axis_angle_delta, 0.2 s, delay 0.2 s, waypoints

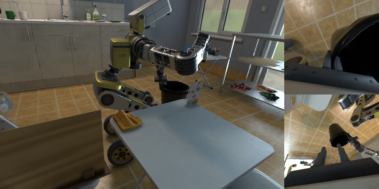R 356 -208 737, 17 48 -86, -85 51 12, 36. L 332 193 427, 11 -4 -99, 93 -35 12, 6. Base. Camera -243 -1128 1012, 26 87 -41, 96 -27 4

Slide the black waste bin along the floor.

right position: -0.1 0.0 0.0; rotation: 0.56 -0.81 0.17 0.2
left position: 0.1 0.0 0.0; rotation: -0.17 -0.55 -0.82 1.0; gripper: 0.0
base: -1.0 0.0 -2.6
